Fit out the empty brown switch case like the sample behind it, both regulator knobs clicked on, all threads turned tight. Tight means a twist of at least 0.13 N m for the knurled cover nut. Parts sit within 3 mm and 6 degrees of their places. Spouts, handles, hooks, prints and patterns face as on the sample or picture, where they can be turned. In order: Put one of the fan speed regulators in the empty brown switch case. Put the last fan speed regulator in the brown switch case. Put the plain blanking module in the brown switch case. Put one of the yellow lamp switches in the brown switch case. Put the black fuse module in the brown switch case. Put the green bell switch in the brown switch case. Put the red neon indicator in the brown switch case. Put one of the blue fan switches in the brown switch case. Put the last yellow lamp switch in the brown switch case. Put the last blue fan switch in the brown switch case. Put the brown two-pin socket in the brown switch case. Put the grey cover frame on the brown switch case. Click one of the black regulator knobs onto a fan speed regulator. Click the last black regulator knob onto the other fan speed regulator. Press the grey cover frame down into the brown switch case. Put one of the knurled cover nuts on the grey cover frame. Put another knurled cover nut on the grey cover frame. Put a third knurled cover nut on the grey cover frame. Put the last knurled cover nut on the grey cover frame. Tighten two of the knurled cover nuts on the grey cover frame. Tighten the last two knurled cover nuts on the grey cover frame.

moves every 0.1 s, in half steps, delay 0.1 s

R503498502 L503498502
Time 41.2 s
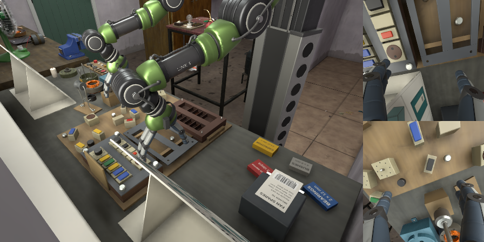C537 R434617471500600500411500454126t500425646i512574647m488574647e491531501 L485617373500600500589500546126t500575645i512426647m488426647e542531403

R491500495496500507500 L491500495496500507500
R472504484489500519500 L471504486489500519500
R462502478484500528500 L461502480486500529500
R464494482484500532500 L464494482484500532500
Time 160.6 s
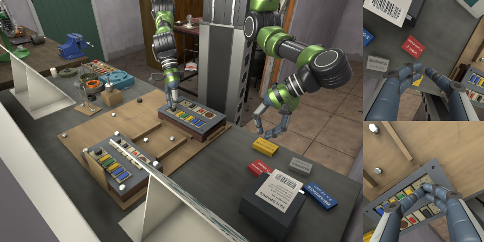C537 R491619440500600500471500596000t500493646i512507647m488509647e482550542 L562608379477597495411481541005t500511645i512490647m488490647e573551459

R500530504t500506497i500497498m500496498
R500532504
R500534504
R498534508i500499500 L499500497
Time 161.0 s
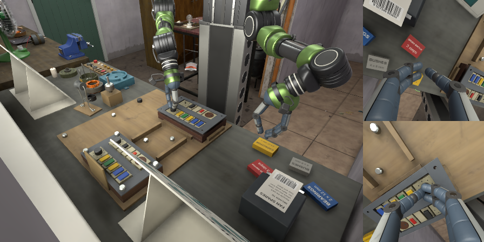C537 R491620439500600498471502596000t500495644i512505645m488505645e482550541 L562608379477597494411481541005t500511645i512490647m488490647e573551459

hold
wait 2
R497524510
R497514510
R497502510
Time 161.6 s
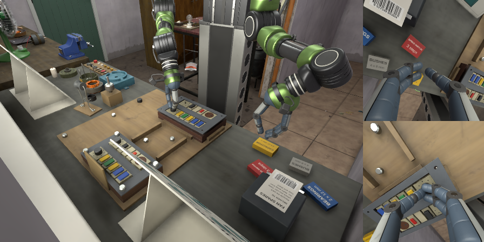C537 R491620439500600498471502596000t500495644i512505644m488506644e482550541 L562608379477597494411481541005t500511645i512490647m488490647e573551459

R496490511t500503499
R487480518t500498500i500503501m500503501
R474476529t500489501i500511501m500511501
R452478549t500483501i500516501m500516501
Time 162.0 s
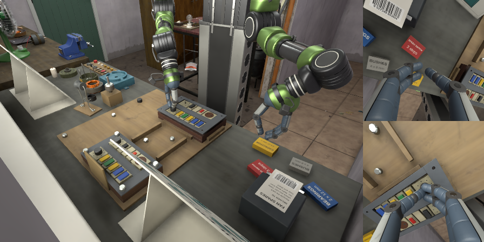C537 R490618440500600500471500596000t500495644i512505645m488506645e482550543 L562609378477597495411481541005t500511645i512490647m488490647e573552459

R431488569t500484501i500514501m500514501
R414494583
R410498587
R407500588i500502500
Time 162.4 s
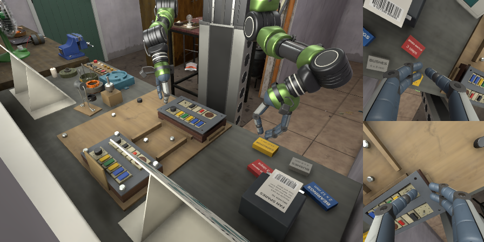C537 R480616450500600500471500596025t500478645i512520647m488521646e487547552 L562608379477597495411481541005t500511645i512490647m488490647e573551459

R409500589
R409500589
R410502587
R415516581
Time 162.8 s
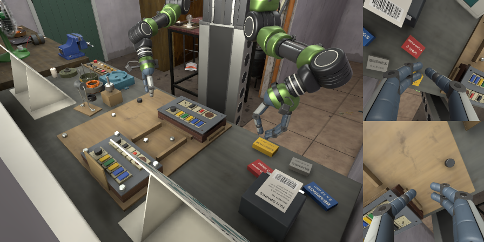C537 R464616465501600499471501596028t500477645i512522647m488522646e501544556 L562608379477597495411481541005t500511645i512490647m488490647e573551459

R426532571
R450542548
R472542525
R490528510
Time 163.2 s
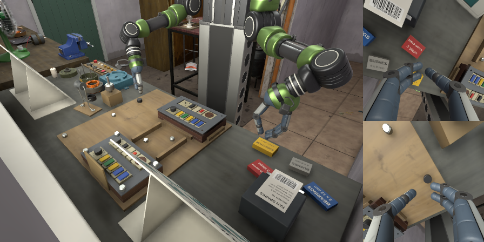C537 R451620477501600499471501596028t500477645i512522647m488522646e511544547 L562608379477597495411481541005t500511645i512490647m488490647e573551459

hold
R501504503
hold
hold
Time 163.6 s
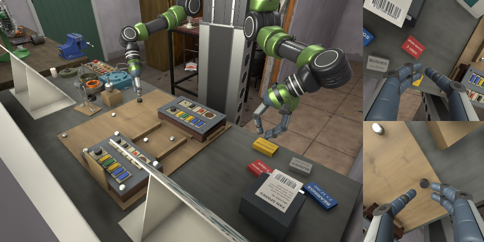C537 R450623478500600500471500596028t500477645i512522647m488522646e511545546 L562608379477597495411481541005t500511645i512490647m488490647e573551459

R499512502
R497524501
R497538501
R496544503
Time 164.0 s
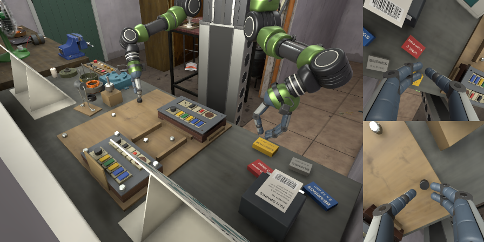C537 R450626478500600500471500596028t500477645i512522647m488522646e510545546 L562608379477597495411481541005t500511645i512490647m488490647e573551459

R498542503
R499532502t500504500i500496500m500496500
R500520500500500500500t500505500i500495500m500495500
R502512501i500495500
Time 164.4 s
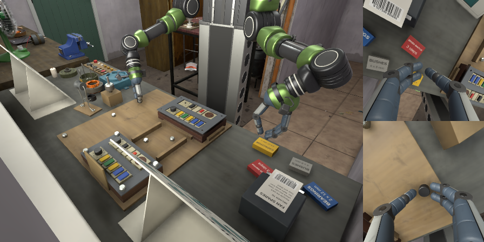C537 R449633478500600500471500596026t500478645i512521647m488521647e509546544 L562608379477597495411481541005t500511645i512490647m488490647e573551459

R501506503t500505500i500495500m500495500
Rt500505500i500495500m500495500
Rt500502500i500495500m500495500
Rt500502499i500498499m500499499
Rt500506497i500496498m500496498
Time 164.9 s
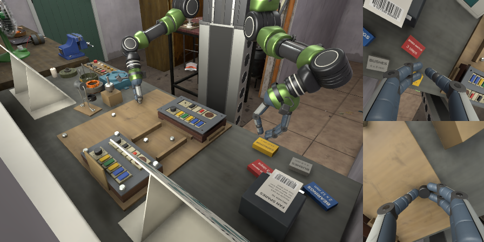C537 R449634478500600500471500596017t500482646i512515647m488516647e508546544 L562608379477597495411481541005t500511645i512490647m488490647e573551459

Rt500511496i500493497m500493497
Rt500511496m500492497
R500496500i500492497
R500482500
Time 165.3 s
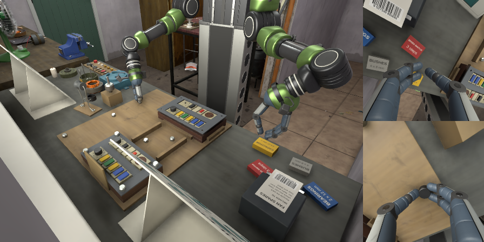C537 R449634478500600500471500596015t500484645i512515647m488516646e508546544 L562608379477597495411481541005t500511645i512490647m488490647e573551459

R502460501m500492497
R507430499
R520410493
R548418479500498500500
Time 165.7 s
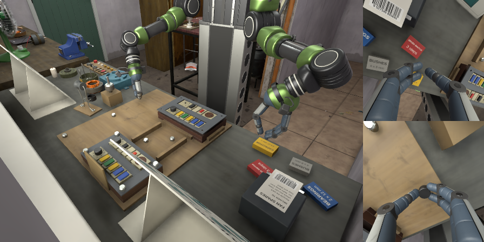C537 R450626478500600500471500596015t500484645i512515646m488516646e510545545 L562608379477597495411481541005t500511645i512490647m488490647e573551459

R580444465500496500500
R602472454500494500500
R612488448500494500500
R613498446498494499500
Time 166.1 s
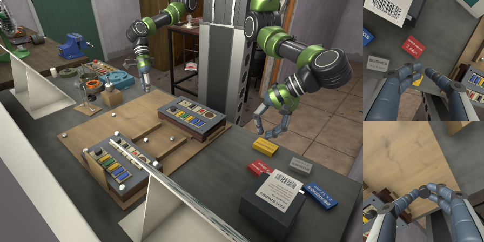C537 R463617472499600501469499595015t500484645i512515646m488516646e507543556 L562608379477597495411481541005t500511645i512490647m488490647e573551459

R616500446498494499500
R616500446
R616500446499496497500
R613500446499496497500
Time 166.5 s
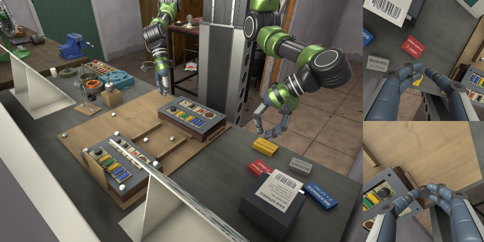C537 R483617462499600501466499594015t500484645i512515646m488516646e490543563 L562608379477597495411481541005t500511645i512490647m488490647e573551459

R608500451499494497500
R587498460
R562498471
R536500486
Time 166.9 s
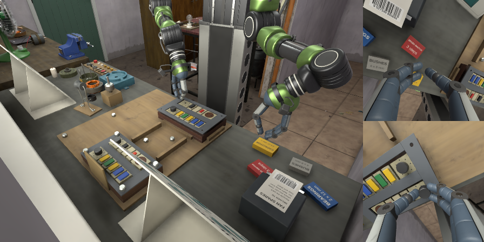C537 R500617454500600501463499593015t500484645i512515646m488516646e478546555 L562608379477597495411481541005t500511645i512490647m488490647e573551459

hold
hold
hold
R501506503
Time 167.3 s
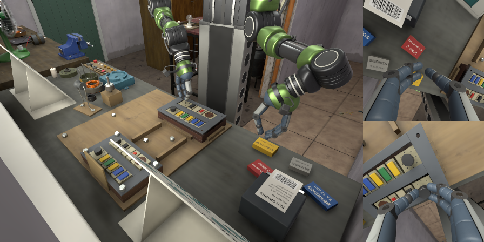C537 R503617452500600500463500593015t500484645i512515646m488516646e477547552 L562608379477597495411481541005t500511645i512490647m488490647e573551459

R503514504
R503520502
R503522502
R502520501
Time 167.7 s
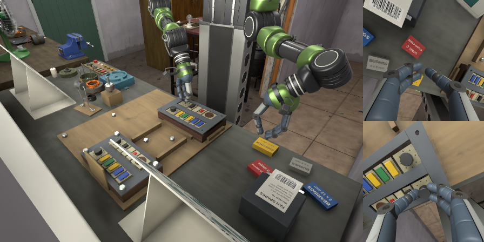C537 R503619452500600501463500593015t500484645i512515646m488516646e477547551 L562608379477597495411481541005t500511645i512490647m488490647e573551459

R501516503
hold
R501504503
hold
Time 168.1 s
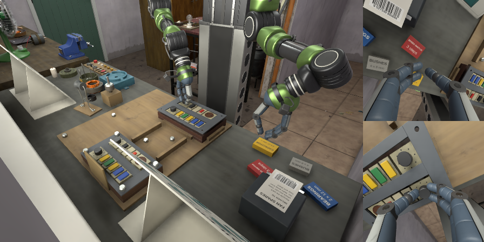C537 R503622453500600500463500593015t500484645i512515646m488516646e477548551 L562608379477597495411481541005t500511645i512490647m488490647e573551459

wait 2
Rt500505499i500496499m500496499
Rt500499500i500499500m500499500
Rt500498500i500502500m500502500
Rt500498500i500503500m500503500
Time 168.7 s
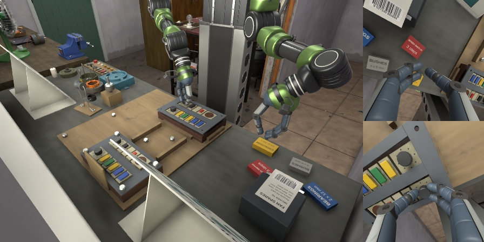C537 R504622453500600500463500593017t500482645i512516647m488516646e477548551 L562608379477597495411481541005t500511645i512490647m488490647e573551459

Rt500498500m500503500
Ri500502500
Rt500499500
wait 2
R499498502
R499492502
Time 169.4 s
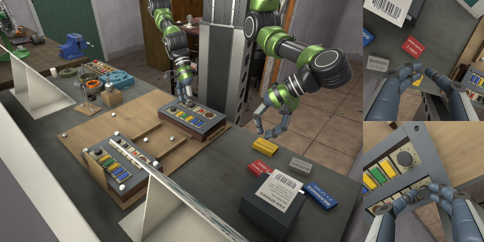C537 R504622453500600500463500593022t500480645i512519647m488519646e477548551 L562608379477597495411481541005t500511645i512490647m488490647e573551459

R501484503i500501500
R502478501
R502476501t500499500m500501500
R502480501t500505500i500495500m500495500
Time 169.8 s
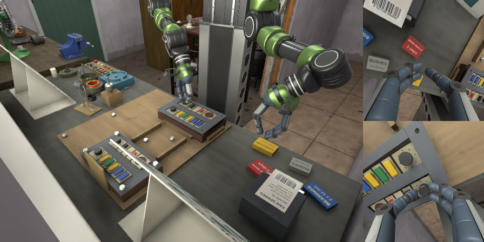C537 R504619453500600500463500593022t500480645i512519647m488519646e477547551 L562608379477597495411481541005t500511645i512490647m488490647e573551459

R502484501
Ri500495500
R501498503t500505500i500494500m500495500
R501504503t500505500i500495500m500495500
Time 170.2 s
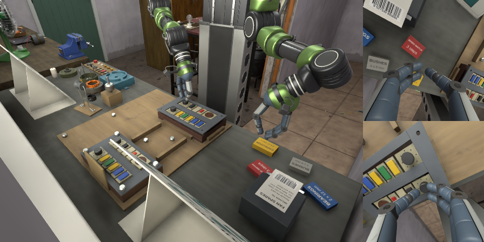C537 R504617452500600500463500593013t500485645i512515647m488515646e476547551 L562608379477597495411481541005t500511645i512490647m488490647e573551459

R501506503t500505500i500494500m500495500
R499508502t500505500i500494500m500495500
R499512502t500505500i500494500m500495500
R499518502t500505500i500495500m500495500
